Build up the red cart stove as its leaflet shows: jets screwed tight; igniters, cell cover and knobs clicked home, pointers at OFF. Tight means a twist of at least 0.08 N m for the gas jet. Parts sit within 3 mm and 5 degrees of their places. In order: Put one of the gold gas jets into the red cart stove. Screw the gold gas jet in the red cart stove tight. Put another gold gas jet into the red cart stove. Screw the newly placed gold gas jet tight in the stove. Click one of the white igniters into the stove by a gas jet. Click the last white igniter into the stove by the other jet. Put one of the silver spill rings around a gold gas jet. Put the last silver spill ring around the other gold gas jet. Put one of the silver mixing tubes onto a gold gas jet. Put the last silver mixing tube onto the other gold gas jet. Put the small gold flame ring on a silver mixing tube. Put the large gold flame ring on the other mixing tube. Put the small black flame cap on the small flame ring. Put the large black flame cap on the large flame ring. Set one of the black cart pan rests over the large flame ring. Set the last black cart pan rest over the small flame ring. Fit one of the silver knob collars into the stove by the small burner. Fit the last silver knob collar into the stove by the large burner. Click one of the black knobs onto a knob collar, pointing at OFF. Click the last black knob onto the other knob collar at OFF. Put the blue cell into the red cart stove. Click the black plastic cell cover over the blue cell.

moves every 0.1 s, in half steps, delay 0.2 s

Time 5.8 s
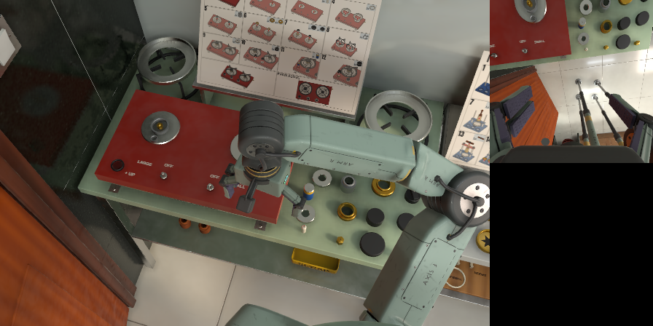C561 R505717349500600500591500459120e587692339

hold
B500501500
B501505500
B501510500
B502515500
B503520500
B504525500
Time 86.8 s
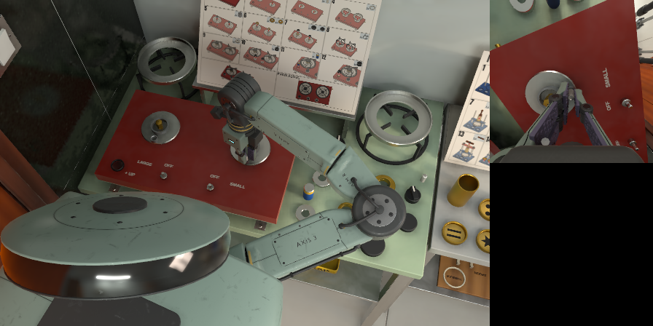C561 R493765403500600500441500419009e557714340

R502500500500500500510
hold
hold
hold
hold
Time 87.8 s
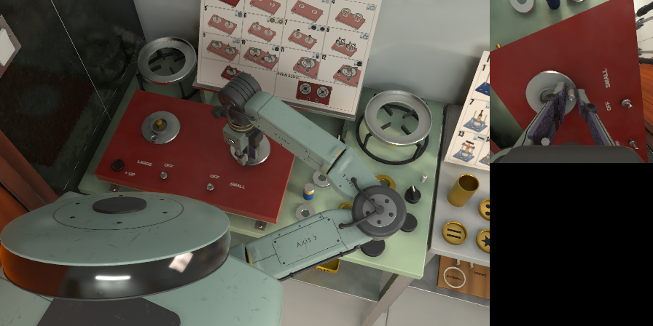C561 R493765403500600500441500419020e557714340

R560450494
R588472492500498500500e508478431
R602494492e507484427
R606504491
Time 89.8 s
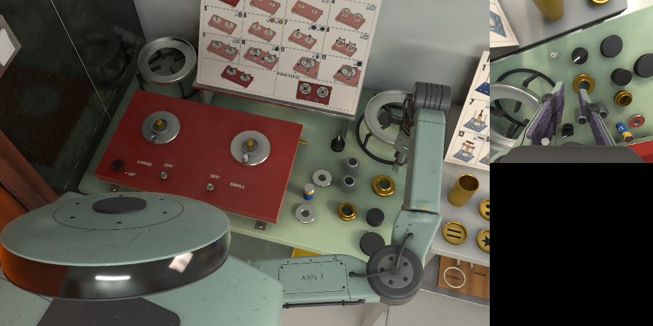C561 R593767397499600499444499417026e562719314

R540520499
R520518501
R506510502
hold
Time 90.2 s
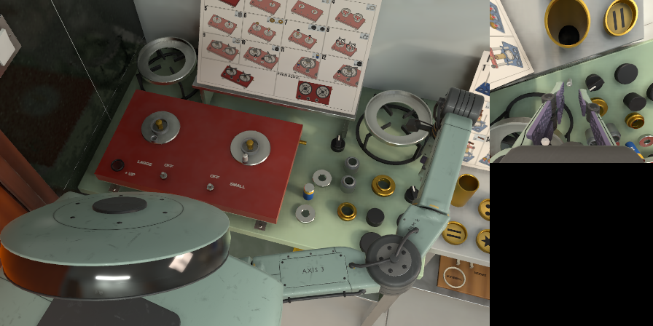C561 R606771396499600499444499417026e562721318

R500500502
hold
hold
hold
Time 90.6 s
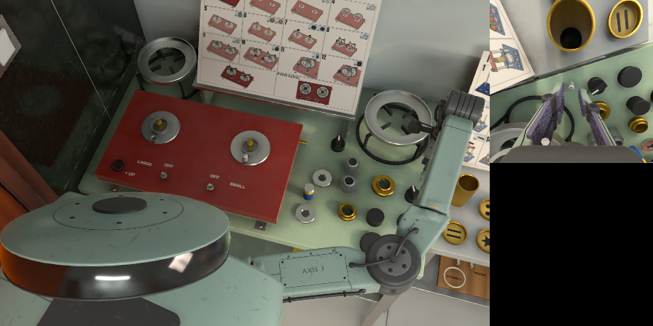C561 R606773396500600500444500417026e562722318

R500512500
R500526498
R502534498
R500536498
R498530500
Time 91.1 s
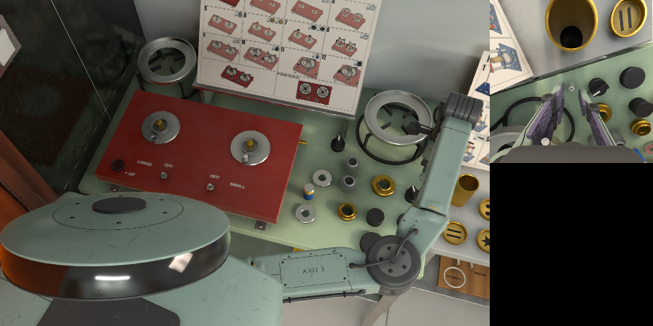C561 R606775396500600500444500417026e562723318

R500520500
hold
R500502500
R500500500500500500475
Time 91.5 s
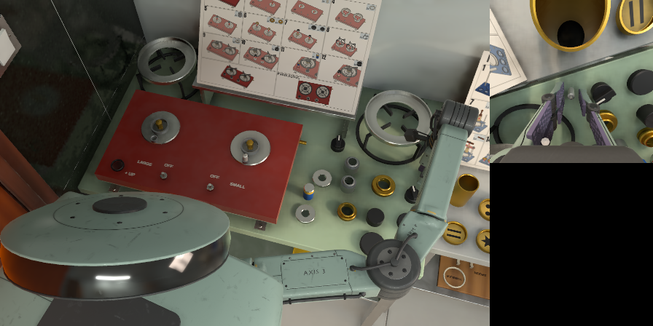C561 R606782396500600500444500417026e562726317

hold
hold
hold
hold
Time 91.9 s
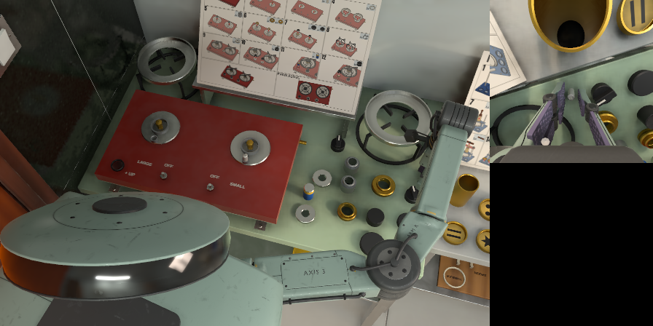C561 R607782396500600500444500417020e562726317

hold
hold
hold
R496488502500498500500
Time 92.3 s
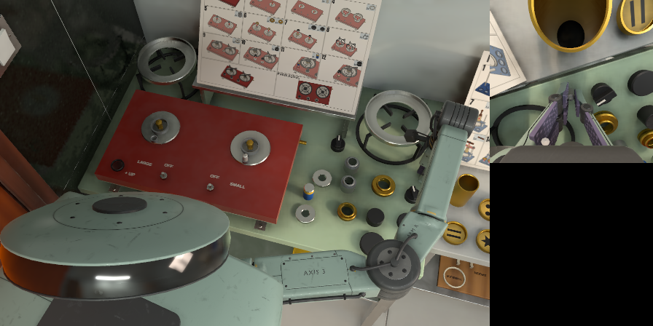C561 R607782396500600500444500417010e562726317

R488476503
R462468506500496500500
R437466510500492500500
R417468511500490502500
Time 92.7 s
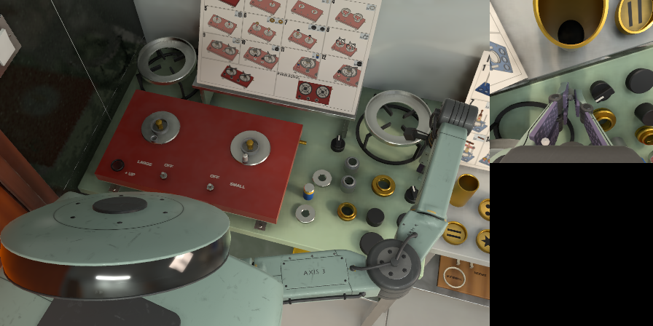C561 R605780396500600500445500417010e562725317

R403472514500488502500
R399476516500488502500
R399478514500488502500
R395480517500486502500
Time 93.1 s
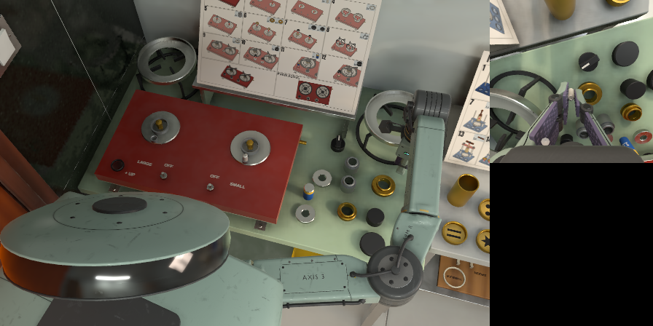C561 R588773398501600500451501413010e562721312

R395482517498486502500
R397482517498488502500e499492518
R393480517500486502500e499492520
R395482517500486502500e500492524
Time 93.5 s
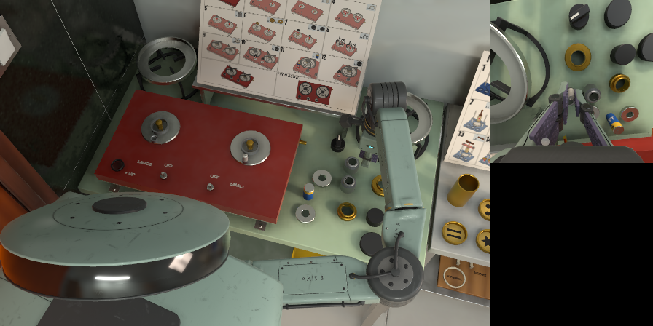C561 R566768401501600500460500408010e561718312

R395482517500488502500
R395482517500488502500
R397482517500486502500
R399482516500486502500
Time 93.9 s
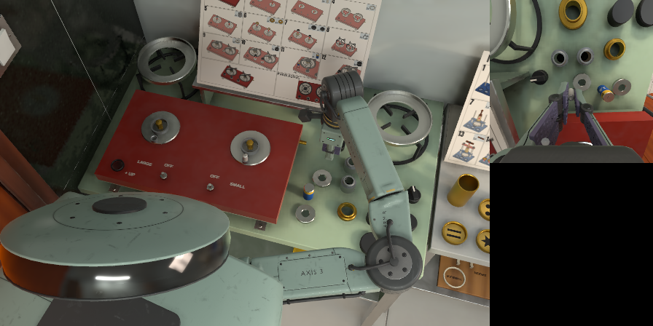C561 R543764405501600500469500405010e561716317

R397482517498488502500
R397480517500488500500
R395482517500486500500
R397482517500486502500
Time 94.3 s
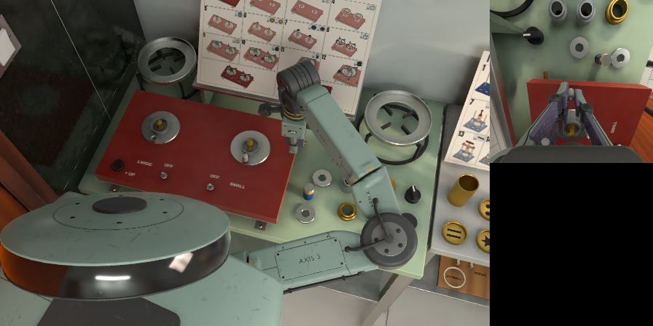C561 R521760408500600500478500402010e559712327

R397482517500488502500
R395482517500488502500
R395482517500486502500
R399482516500488502500
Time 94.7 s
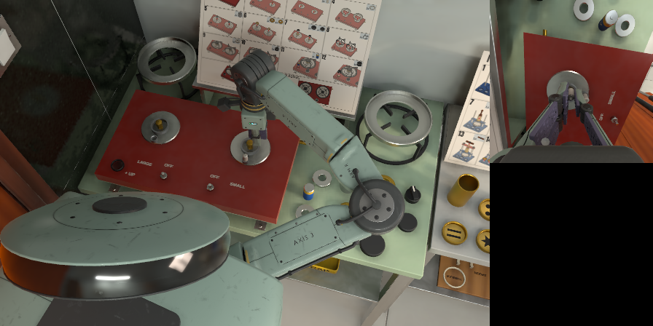C561 R498756411500600500488500401010e555706342

R397482517500488500500
R395482517500486500500
R399482516500486502500
R399484514500488502500
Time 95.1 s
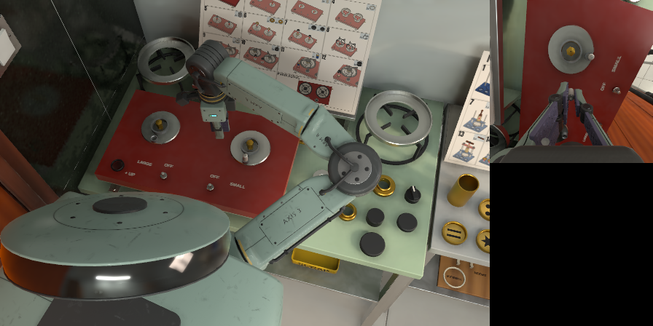C561 R475752414500600500497500400010e545701359

R397488517502488502500
R395496517502488500500
R401506516500486500500e430512569
R419520513500490502500e446536562
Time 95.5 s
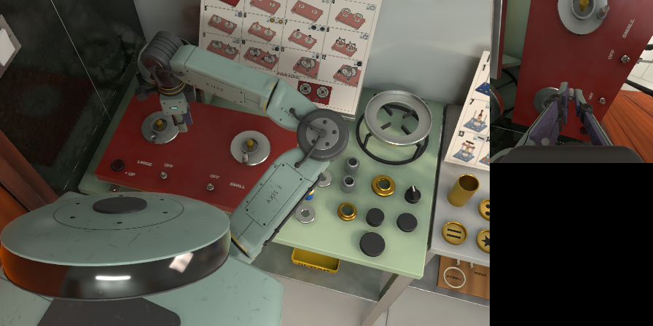C561 R450749418500600500508500400010e527696378

R441532510500492502500e463538544
R470532504e481524523
R490524501
R498512500
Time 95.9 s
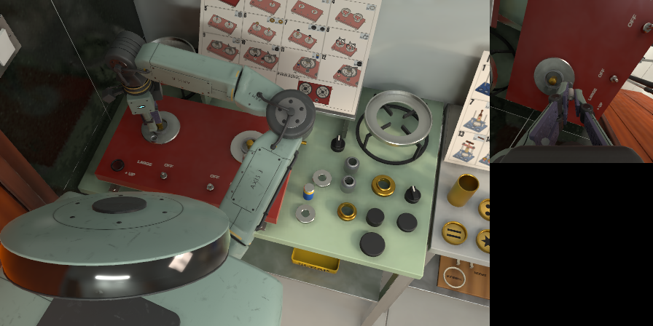C561 R435753420500600499515499401010e518702387

hold
hold
hold
hold
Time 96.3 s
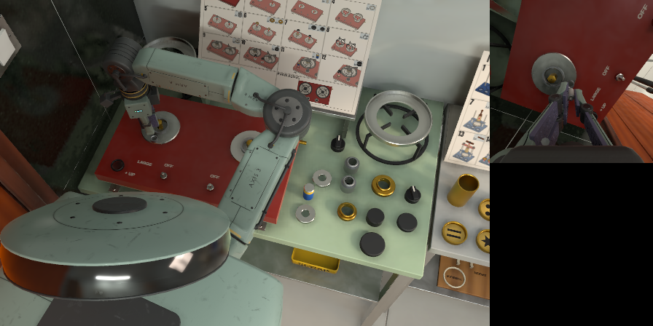C561 R433756420500600500516500401010e517703388

R500514502
R500528502
R500532502
R500530500
R500526500
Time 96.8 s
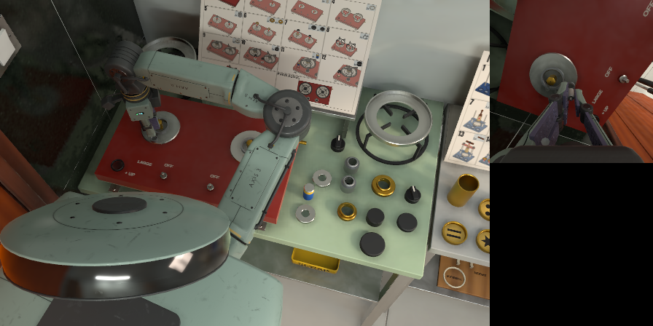C561 R433760421500600499516499401010e517705388

R500520500
R500518500
R500518500502500500500
R500518500
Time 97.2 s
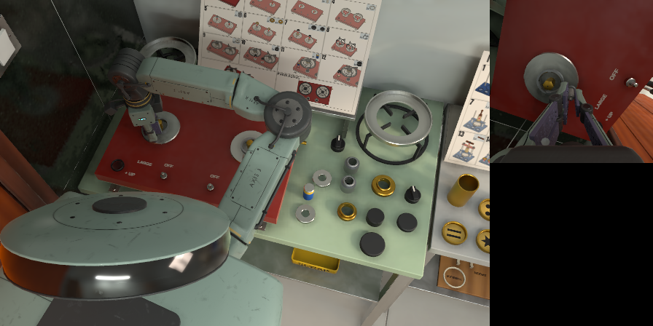C561 R433765421500600500516499401010e518707389

R500524500
hold
hold
R502508500
R502496500
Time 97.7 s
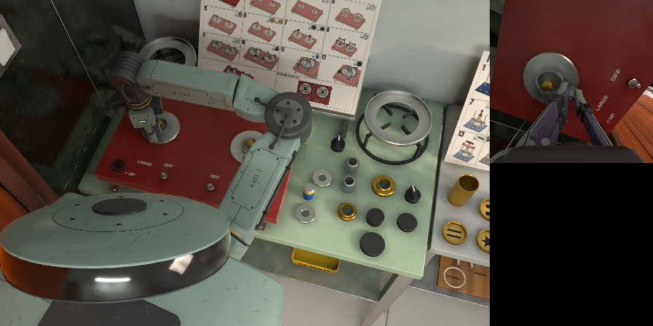C561 R433766421500600501516501401010e518708389

R502494500
hold
hold
R500498500
R500500500500500500510
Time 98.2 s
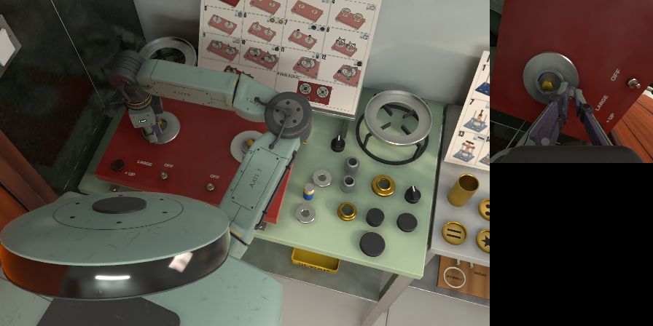C561 R433766421500600500516500401009e518708389

hold
hold
hold
hold
hold
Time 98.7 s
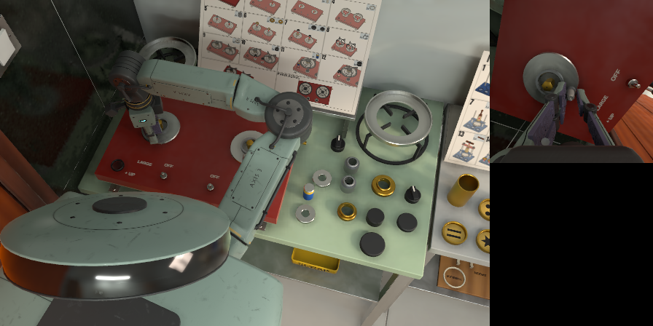C561 R433766421500600500516500401020e518708389

R500488500
R500474502500500500504
R503452514
R504438532
R506450564498498500500
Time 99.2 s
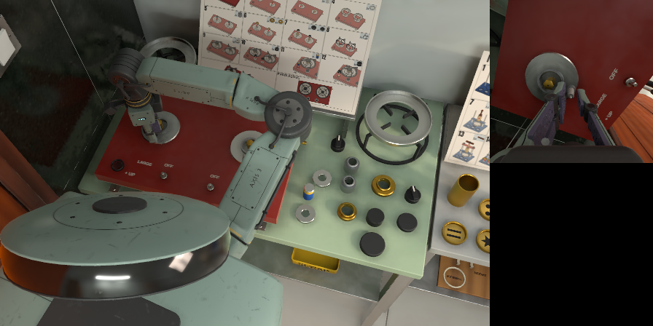C561 R433763421500600500516500401021e518706389

R508472592
R510498602500498500500
R511510604
R513516605502498498500
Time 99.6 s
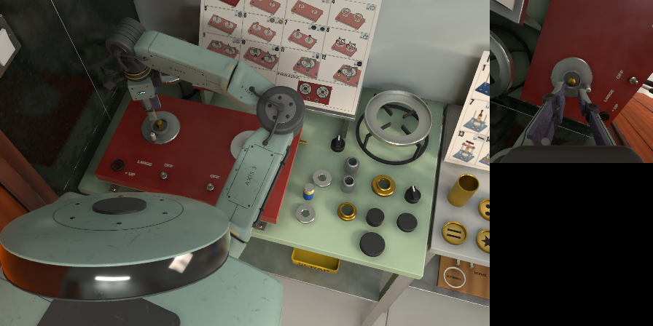C561 R435753434500600499517499401024e513704390

R515520603502496498500
R520522587
R522524565
R517522541
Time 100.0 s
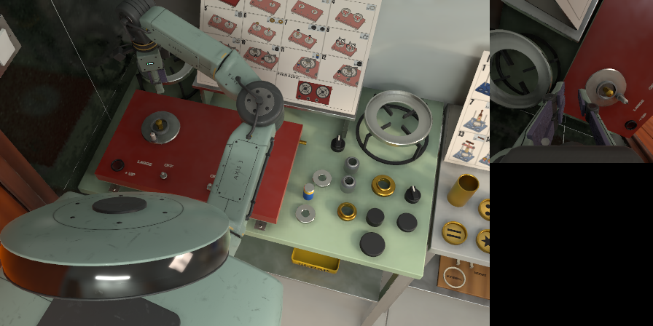C561 R437755456500600499519499402024e503707396

R507520520
R503514508
hold
hold
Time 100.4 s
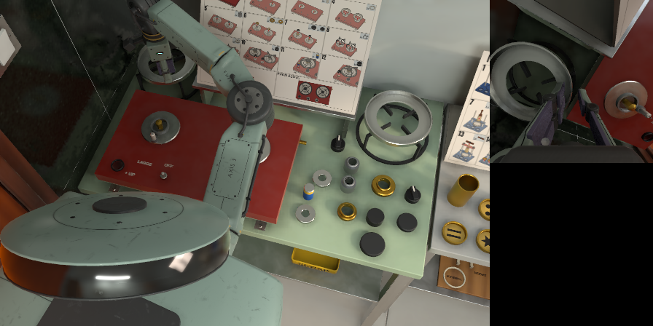C561 R440759466500600499519499402024e499711399

hold
hold
R500512500
R500524498
R500528498
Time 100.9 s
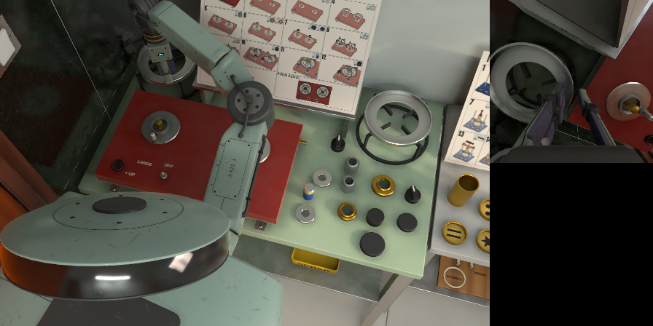C561 R440760466500600500519500402024e499711399

R500522500
R500512500
hold
hold
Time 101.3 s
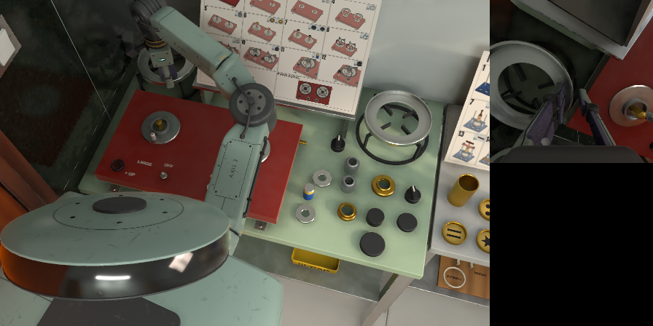C561 R440765466500600500519500402024e500713399

R500500500500498502477
hold
R500500500500500500500
hold
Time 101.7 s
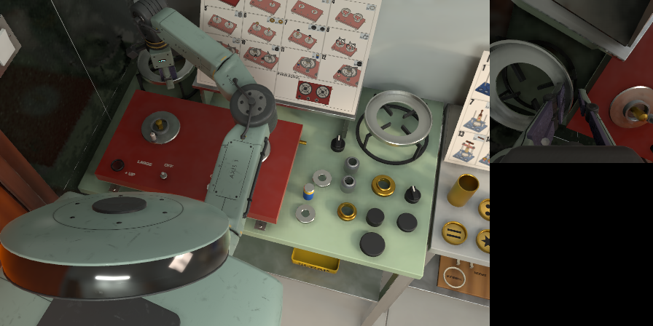C561 R440766466500600500520500402021e500713399

hold
hold
hold
hold
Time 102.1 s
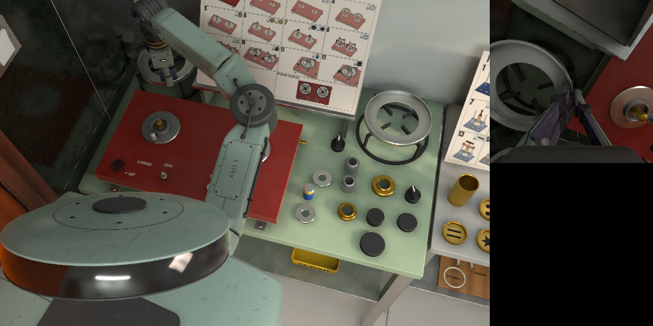C561 R440766466500600500519500402006e500713399

R498488494
R497476484
R491470456
R485470429
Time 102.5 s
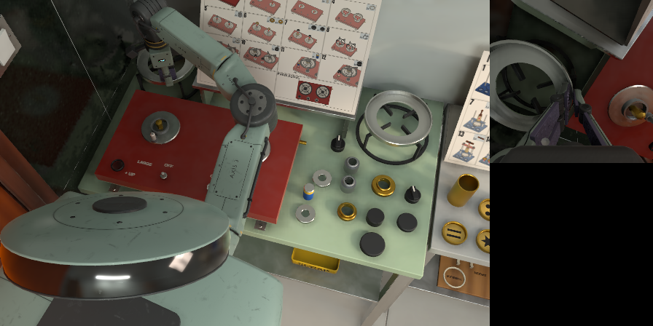C561 R440764465500600500519500402006e501713399

R480472409
R479474397
R485478391
R493482392
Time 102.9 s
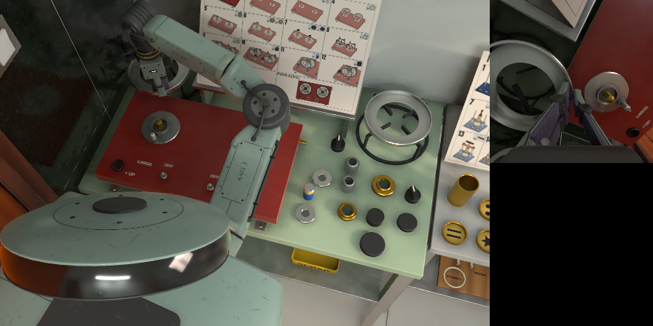C561 R436757446500600501520501402006e510707393

R503484390
R511486395
R516492409
R519498425
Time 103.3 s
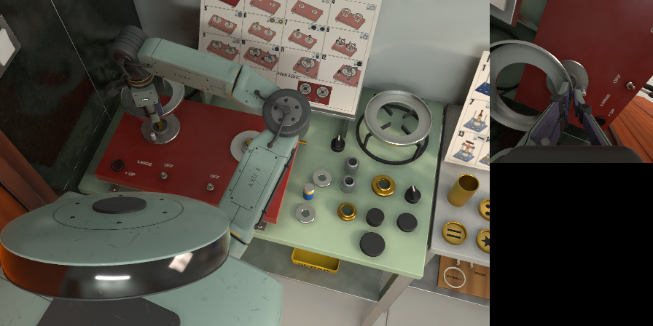C561 R436754425500600501519501402006e517704388

R515506453
R506510476
R503510490
hold
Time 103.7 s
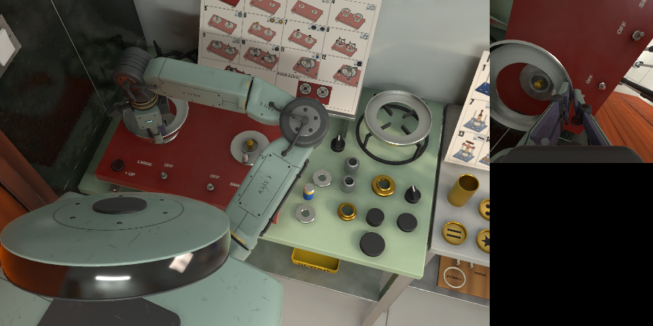C561 R440754412500600500519500402006e525702382

R500500500
hold
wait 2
R500512500
R500524500
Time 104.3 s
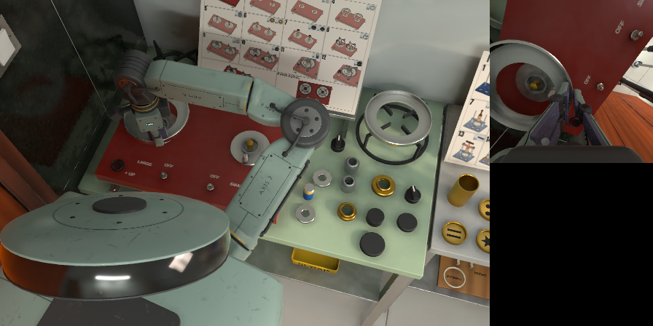C561 R440755411500600500519500402006e525703382

R498532500
R498534500
R500532498
R500524498
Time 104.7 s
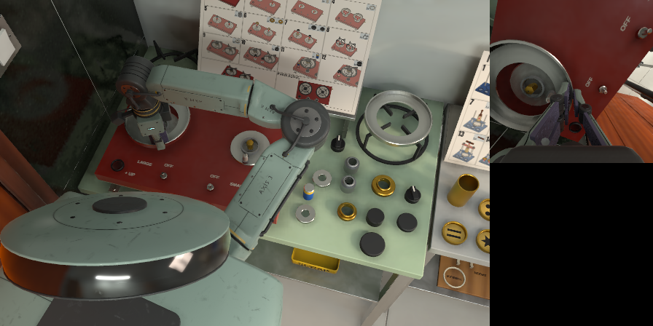C561 R440761411500600500519500402006e526705383

R500520500
R500518500
R500516500
R500512500
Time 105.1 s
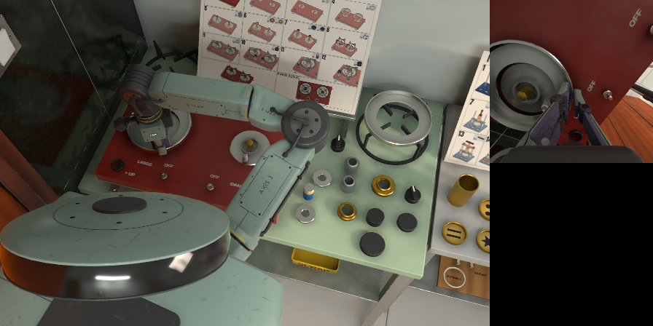C561 R440766411500600500519500402006e526707383

R500506500
R500502500
hold
hold
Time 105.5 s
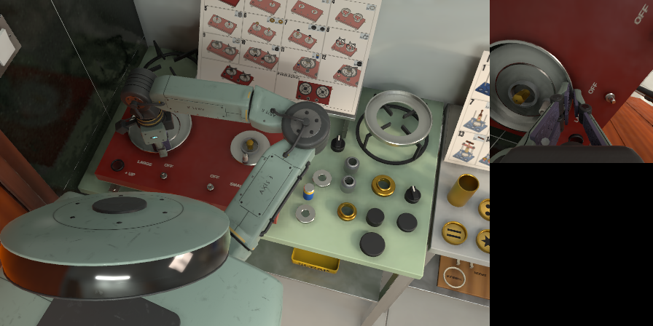C561 R440769411500600500519500402006e526708383

R500500500500500500510
R500500500500500500509
hold
hold
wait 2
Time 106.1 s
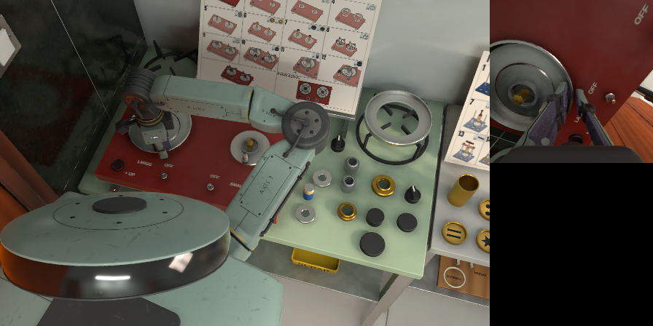C561 R440769411500600500519500402015e526708383

R500488500
R504474500500500500508
R522456501500502500500
R546446501500506500500
R572454501500512500500
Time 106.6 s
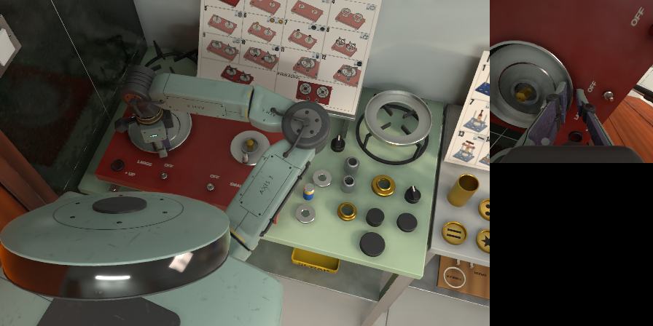C561 R440766411500600500519500402017e526707383

R594468502500514500500
R602482501498514500500
R606492501498514498500
R608498501500516498500e554520430
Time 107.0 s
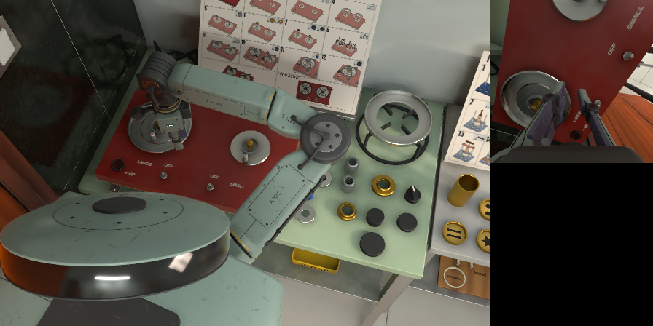C561 R455756411499600501512501401023e536704372

R606500499500516498500
R608502501500516500500
R608502501500514498500
R606502501500514498500
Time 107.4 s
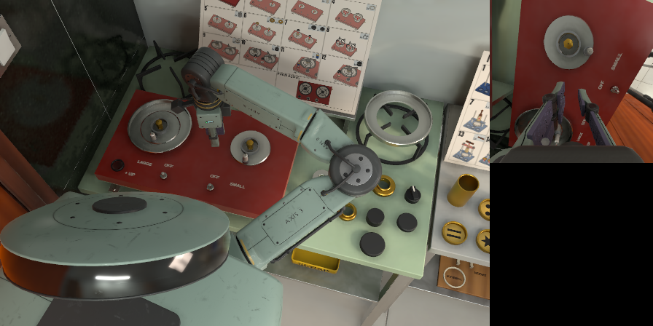C561 R481755412499600500499500400023e551710353

R606502501500516498500e522494432
R604502501500516498500e514476433
R606500501500514498500e510486443
R606500501500514500500e511502451
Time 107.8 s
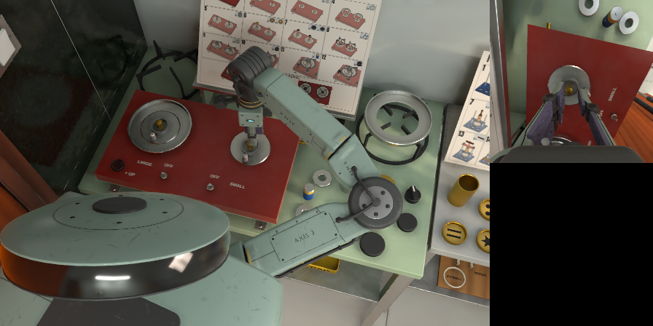C561 R504756412500600500488500401023e557709338

R606502501500516500500
R608502501500516498500
R604502501500514498500
R608502501500516498500
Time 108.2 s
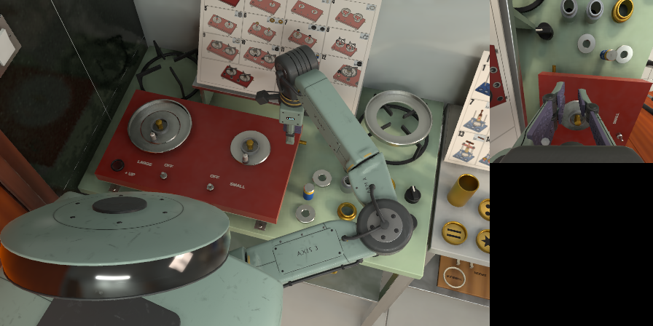C561 R525756413499600500478500402023e559710330

R604502501500516500500
R604502501500514498500
R606502503500514498500
R604504503502516498500
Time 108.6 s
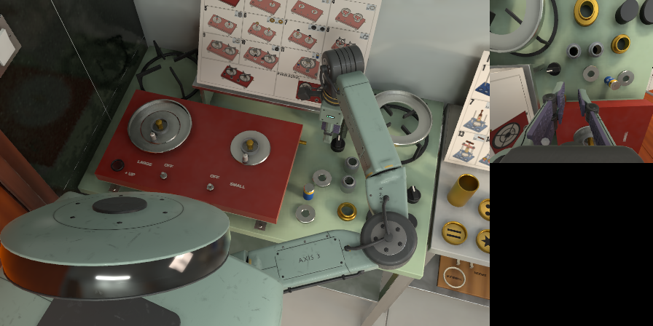C561 R548756413499600500467499406023e560712325

R602506501502516498500
R588510500500512498500
R570512504500510498500
R542514503
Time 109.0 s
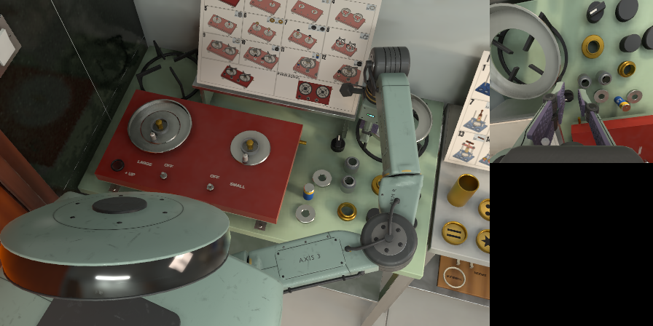C561 R574757414499600500455499411023e560713326

R522514503
R508508501
R502504502500502498500
hold
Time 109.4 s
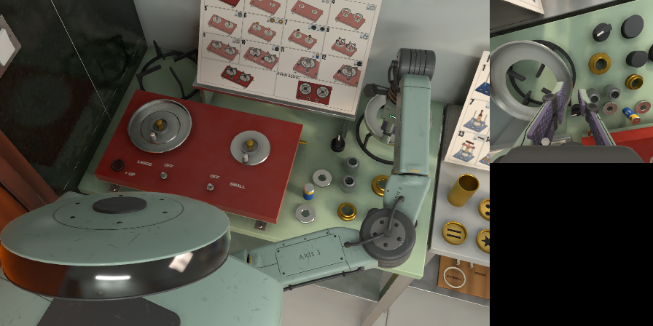C561 R582760414499600500452499412023e560714328

R498500500500500500500
hold
hold
hold
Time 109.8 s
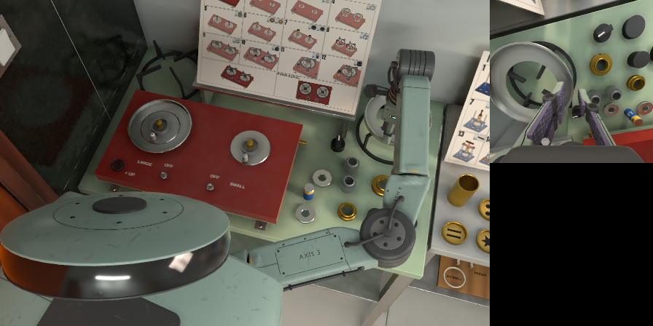C561 R582760414500600500452500412023e560715328

R498512500
R498524498
R498528498
R500522498
hold
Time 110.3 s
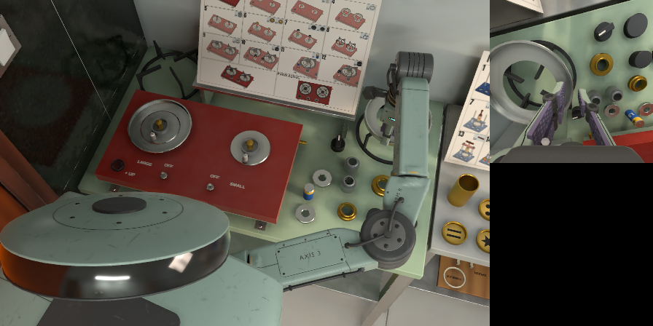C561 R582764414500600500452500412023e560717327

hold
R500500500502500500477
hold
R500500500500500500500
